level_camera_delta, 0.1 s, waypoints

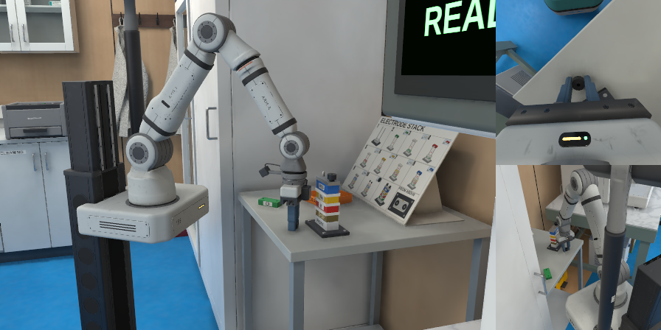R 120 416 1126, -1 100 0, 35 0 94, 23. Base. Camera 430, 0 21 98, 100 2 0

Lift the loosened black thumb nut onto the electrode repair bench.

R500501500500499499517 B500500500
